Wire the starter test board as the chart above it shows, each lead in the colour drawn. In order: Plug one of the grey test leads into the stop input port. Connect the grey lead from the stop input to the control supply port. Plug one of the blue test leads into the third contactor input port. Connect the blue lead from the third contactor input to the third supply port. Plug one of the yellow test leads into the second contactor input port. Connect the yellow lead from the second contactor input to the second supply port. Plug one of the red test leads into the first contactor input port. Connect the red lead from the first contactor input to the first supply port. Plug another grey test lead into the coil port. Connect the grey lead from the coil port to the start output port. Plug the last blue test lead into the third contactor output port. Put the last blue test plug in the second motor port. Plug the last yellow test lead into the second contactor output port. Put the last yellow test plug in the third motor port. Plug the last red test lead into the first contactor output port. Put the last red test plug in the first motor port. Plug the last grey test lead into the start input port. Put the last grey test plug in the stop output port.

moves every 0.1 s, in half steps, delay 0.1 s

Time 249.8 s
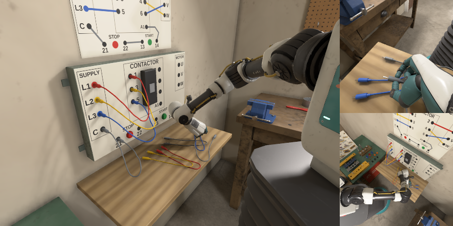C525 R535631466509579560589521459002t518534607i519556608m506545563r489543555l478542551e572546438

R442496487510466517500t501509496
R445500492509466516500t501508496
R448516493508464514500t501509496
R454524492507466512500t501511495i502490495
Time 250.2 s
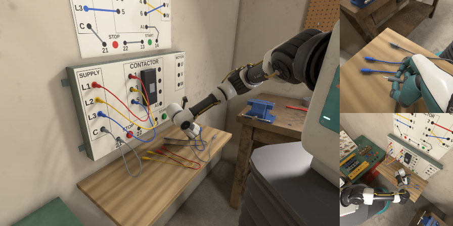C525 R523631465486575564593533483002t518534607i519556608m506545563r489543555l478542551e575552436

R472520491505478509500t501512494i502489494
Rt502514493i503488493
Rt502513493i502489493
R502498499500498500500t501508496i501493496
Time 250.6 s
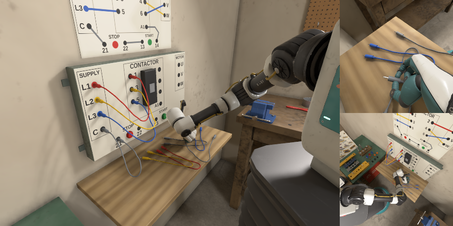C525 R517635464474572564593538496001t518534607i519555608m506545563r489543555l478542550e578563430

Ri501493496
hold
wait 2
R498496497
R496496498 B499500500
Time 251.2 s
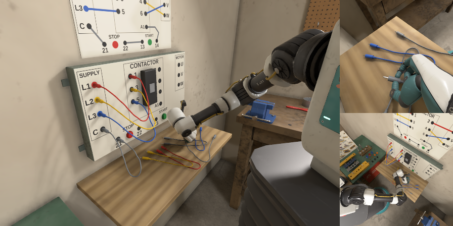C525 R517635464473573563593538496001t518534607i519556608m506545563r489543555l478542551e578563430

R494496497 B498500500
R494498497 B496500500
R491498496 B495499500
R488496495 B494499500
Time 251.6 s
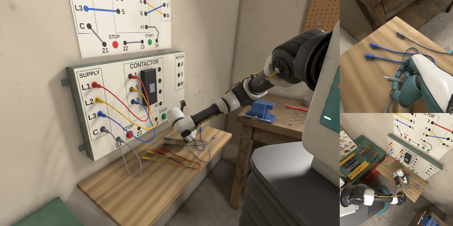C525 R517635464473573563593537496001t518534607i519556608m506545563r489543555l478542550e579564430

R485496494 B493499500
R484496493 B491500500
R482496492 B490500500
R480496493 B490499500
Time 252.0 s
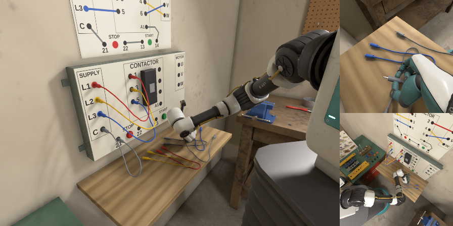C525 R517635464473573563593538496001t518534607i519556608m506545563r489543555l478542551e580568428

R477496492 B489499500
R474498491 B488499500
R474498491 B487499500
R474496491 B486499500
